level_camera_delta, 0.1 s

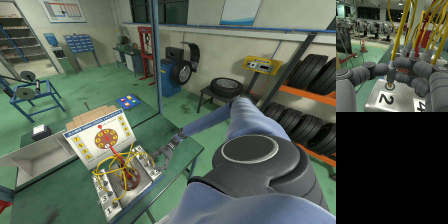R -104 788 349, -63 10 -77, -78 -4 63, 8, tips 0 -16 157, 15 13 159, -15 15 159. Base. Head -40 39. Camera 1733, 0 64 77, 100 0 0

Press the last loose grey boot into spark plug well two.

R487513484497502502492t500516490i500487493m500485492 B500500500 E500500
